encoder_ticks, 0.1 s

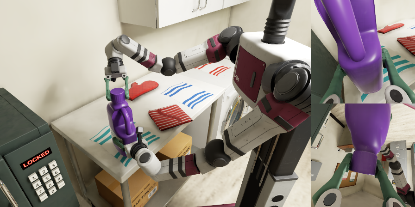R joints 58 20 73 77 -108 -53, 571 -97 312, -4 76 -64, -100 -5 0, 55. L joints 32 -6 36 -86 52 -113, 553 -67 124, 41 -89 -17, -91 -42 1, 87. Torso joints 927. Camera 472 628 727, -6 -84 -54, -100 8 -2
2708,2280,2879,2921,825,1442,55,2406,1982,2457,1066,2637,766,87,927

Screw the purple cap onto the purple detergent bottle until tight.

2663,2285,2991,2906,853,1547,42,2394,1981,2478,1055,2636,777,75,927
